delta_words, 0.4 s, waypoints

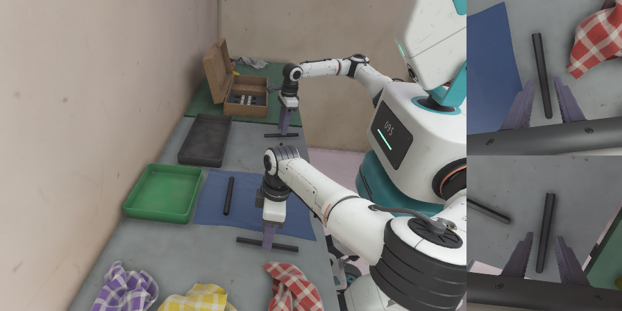R 247 587 1028, 0 100 0, -12 0 99, 40. L 117 586 442, 0 100 0, -16 0 -99, 36. Base. Camera 624, 2 58 81, 100 -4 0

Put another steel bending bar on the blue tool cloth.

R down 22 tipaway 0 close 3 L down 22 tipaway 0 close 2 B500500500
